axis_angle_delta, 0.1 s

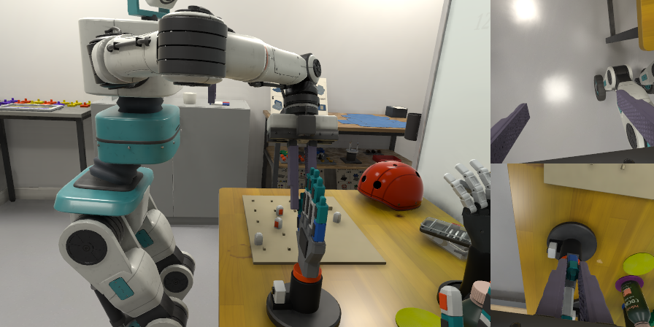R 417 -376 174, 0 -42 -91, 100 1 0, 17. L 220 381 275, 0 0 -100, 0 -100 0, 128. Base. Camera 265 -973 432, 7 95 -29, 100 -5 5

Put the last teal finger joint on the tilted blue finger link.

right position: 0.0 0.0 0.0; rotation: 0.46 -0.74 0.49 0.1; gripper: 2.8
left position: 0.0 0.0 0.0
base: 0.0 0.0 0.0
